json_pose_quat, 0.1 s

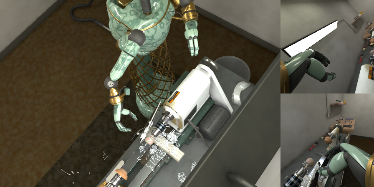R 379 -450 1198, 69 23 -69, 19 -97 -13, 38, tips 12 14 104, 18 65 106, 3 65 105. L 405 -91 1366, 41 -38 -83, -69 46 -56, 30, tips 12 -18 104, 17 -61 105, 4 -61 105. Camera 756 -564 2282, -38 20 -90, 71 69 -14
{"right": {"position": [0.379, -0.450, 1.198], "rotation": [0.096, -0.916, -0.065, -0.384], "gripper": 0.038, "thumb": [0.012, 0.014, 0.104], "index": [0.018, 0.065, 0.106], "middle": [0.003, 0.065, 0.105]}, "left": {"position": [0.405, -0.091, 1.366], "rotation": [0.100, -0.442, 0.848, -0.276], "gripper": 0.030, "thumb": [0.012, -0.018, 0.104], "index": [0.017, -0.061, 0.105], "middle": [0.004, -0.061, 0.105]}}

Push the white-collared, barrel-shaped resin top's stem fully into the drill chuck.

{"right": {"position": [0.378, -0.450, 1.198], "rotation": [0.095, -0.916, -0.065, -0.385], "thumb": [0.013, 0.014, 0.105], "middle": [0.003, 0.065, 0.106]}, "left": {"position": [0.404, -0.091, 1.367], "rotation": [0.100, -0.442, 0.847, -0.277]}}
